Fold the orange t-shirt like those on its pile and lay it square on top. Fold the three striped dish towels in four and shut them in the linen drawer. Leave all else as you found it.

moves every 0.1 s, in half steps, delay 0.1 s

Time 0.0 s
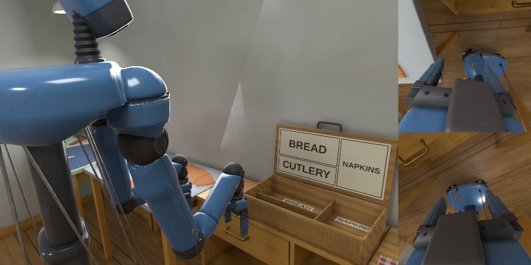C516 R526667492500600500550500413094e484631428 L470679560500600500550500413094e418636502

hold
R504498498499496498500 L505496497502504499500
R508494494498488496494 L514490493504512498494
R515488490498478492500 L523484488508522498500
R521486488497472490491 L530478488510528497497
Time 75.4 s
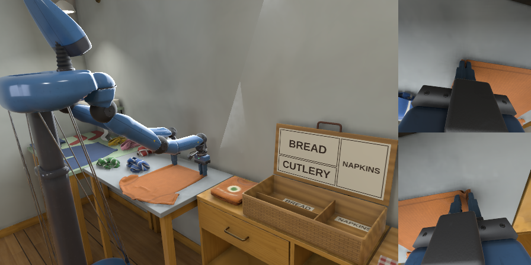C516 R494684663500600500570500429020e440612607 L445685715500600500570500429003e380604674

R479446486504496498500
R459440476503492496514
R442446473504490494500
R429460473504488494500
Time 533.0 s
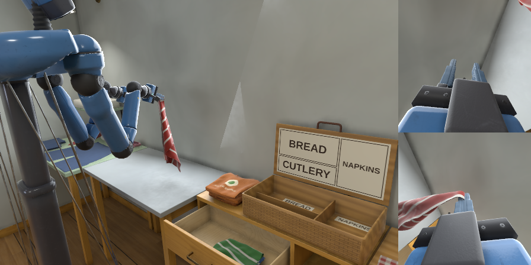C516 R444557656546536581535408520002e406597558 L403567685566548558469587462040e338604615

R510482497491502496500 L498552492479486479500
R509482496491502496500 L496550491478488478500
R511482495491502496500 L495548489478488478500
R510482497494502496500 L495542489478490478500
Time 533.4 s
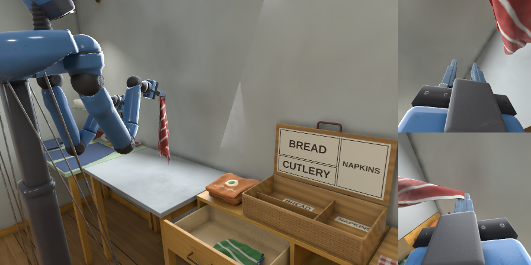C516 R446553655548540578532409526002e408594563 L402579683568547556488583445036e329607603

R508484498495500498500 L496538488478492478497
R508484498495500498500 L497536486478492478500
R510484497496502500500 L501536484478492478500
R509482496496502500500 L504536480476492478500
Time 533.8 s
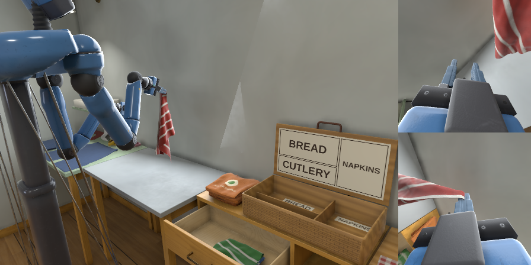C516 R448549655550542576530410530002e409591567 L401588680572544554507572431034e323608595

R507484496 L505536479476492478500
R507484496496500500500 L506536477477492476500
R507484496496502500500 L506534477477494476500
R508486498496502500500 L507534474478494478500
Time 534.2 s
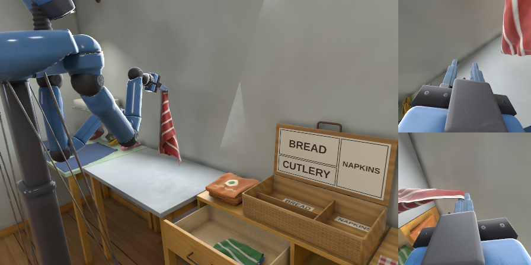C516 R451545654551545574531411533002e411588572 L403597675577540550525553419033e317608585

R506486499495500498500 L511534472478492478497
R507486496495500498500 L513534471478492478500
R507486496496502500500 L513532471477492476500
R508488498496502500500 L513532469477492476500
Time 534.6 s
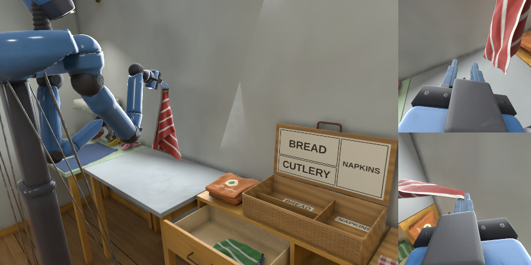C516 R452542653551547572530412536002e412585574 L405604670580535548536536414033e312607580

R506488499496502500500 L515532468478494478500
R505490497496502500500 L517530467478494478500
R504492498 L516528470479492479500
R504492500497500499500 L513522476483494484500
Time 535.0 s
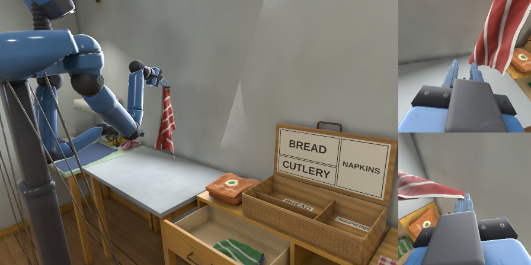C516 R454540653553549569531413538002e414582578 L409612662583528547547510412030e305605576

R502494499497500499500 L508512485490498489500
L503506492495500494500
hold
hold
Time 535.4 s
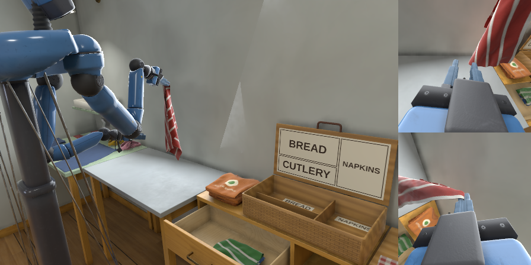C516 R454539653553550569531413539002e414581578 L410614659584525547549500413030e304605575

hold
hold
hold
hold
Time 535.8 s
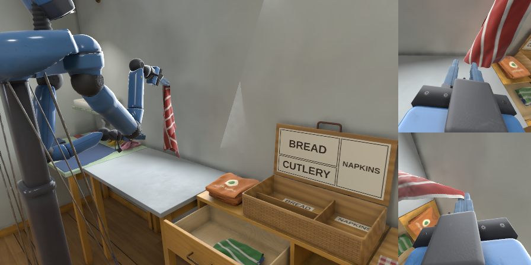C516 R454539653553550569531413539002e414581578 L410614659584525547549500413030e304605575

hold
hold
hold
hold
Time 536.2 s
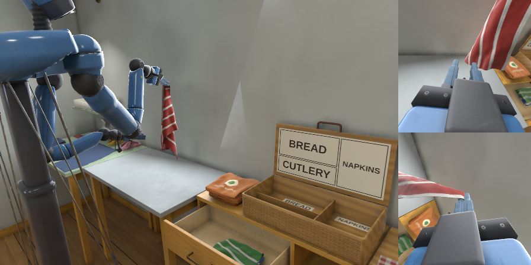C516 R454539653553550569531413539002e414581578 L410614659584525547549500413030e304605575

hold
hold
hold
hold
